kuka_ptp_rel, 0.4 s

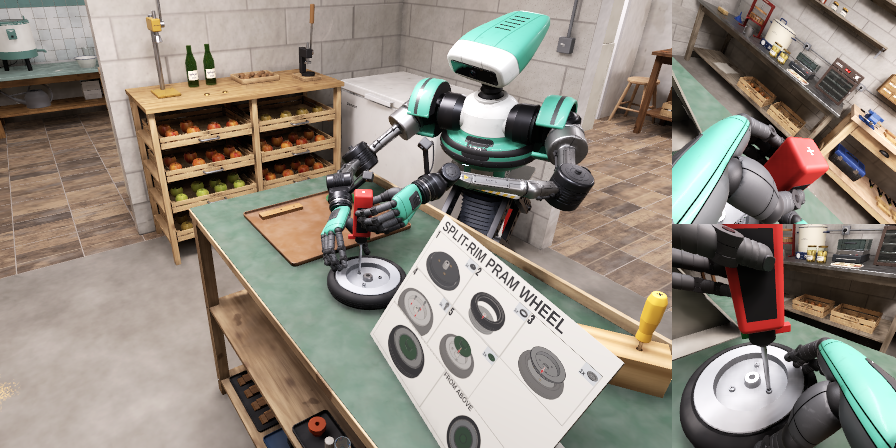R joints 66 26 -42 72 60 -46 34, 728 -76 871, 13 62 -77, 99 0 16, 96, tips 15 -8 123, 21 106 124, 4 106 125, -12 105 122, -28 104 102. L joints 88 23 -71 78 26 -36 127, 747 -46 1019, 43 -84 -33, -89 -45 -1, 36, tips 16 -19 125, 21 -70 125, 4 -70 125, -12 -69 121, -27 -66 109. Torso joints 171. Base. Camera 1588 463 1523, -72 -50 -48, -57 82 0

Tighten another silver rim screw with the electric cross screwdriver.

R: SET_thumb({thumb_x 0.0, thumb_y -3.1, thumb_z 0.0})
R: SET_ring({ring_x 1.6, ring_y 5.8, ring_z -0.9})
L: GRIP(20.8)
L: SET_index({index_x -0.3, index_y -1.0, index_z 0.9})
